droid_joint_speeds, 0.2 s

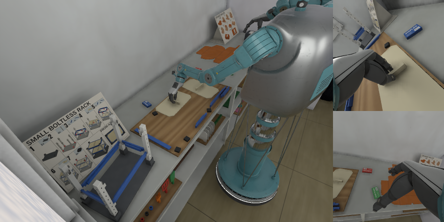R joints 57 91 -54 133 69 -50 67, 412 -301 354, 8 39 -92, 99 -15 2, 96, tips 15 -12 123, 21 106 124, 4 106 125. L joints 41 -1 -3 44 -34 -94 112, 499 322 33, 0 0 -100, 30 -95 0, 5, tips 15 -35 125, 22 -55 126, 4 -55 126. Torso joints 406. Base. Camera -335 937 835, 63 -42 -65, -59 -80 -6

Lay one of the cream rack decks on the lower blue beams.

[0.00, 0.01, 0.00, 0.01, 0.00, 0.01, 0.00, 0.00, 0.000, 0.000, 0.000, 0.000, 0.000, 0.000, 0.000, 0.000, 0.000, -0.08, 0.02, 0.00, 0.48, -0.01, -0.34, -0.24, 1.00, 0.000, 0.000, 0.000, 0.000, 0.000, 0.000, 0.000, 0.000, 0.000, 0.000, 0.000, 0.000, 0.00]
